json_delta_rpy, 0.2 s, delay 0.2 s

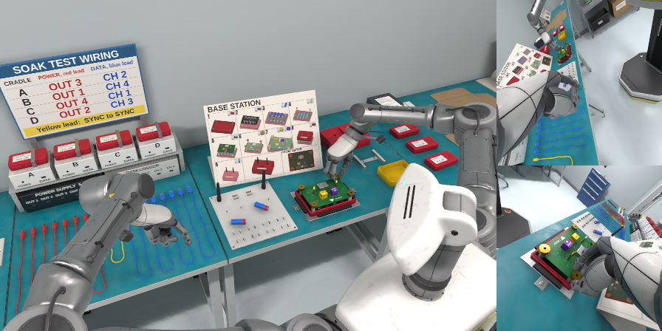R 615 -375 54, 0 0 -100, 3 100 0, 18, tips 16 32 134, 26 67 136, 6 65 135, -11 46 60. L 513 321 231, 0 14 -99, -6 99 14, 0, tips 27 -85 102, 31 -119 131, 6 -44 70, -11 -41 63. Base. Camera -113 455 998, 65 -40 -65, -54 -84 -1

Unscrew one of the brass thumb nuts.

{"right": {"position": {"x": 0.1, "y": -0.2, "z": 0.0}, "rotation": {"roll": 0.1, "pitch": -0.3, "yaw": -15.8}, "grip": 0.24, "thumb": {"thumb_x": 0.8, "thumb_y": 1.7, "thumb_z": 0.0}, "middle": {"middle_x": 0.0, "middle_y": -0.9, "middle_z": 0.0}}}
